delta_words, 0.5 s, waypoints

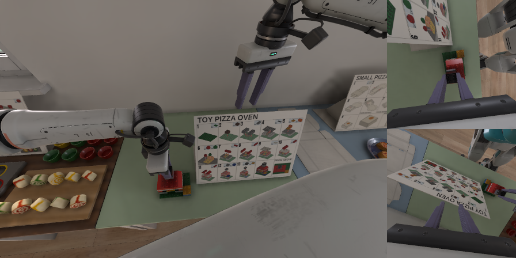R 171 264 335, 0 100 -1, -94 0 -33, 44. L -94 456 188, 0 100 0, 9 0 -100, 30. Base. Head -20 50. Camera 582, 0 77 64, 100 0 0

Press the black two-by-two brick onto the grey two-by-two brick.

R right 0 L down 6 close 12 E501500
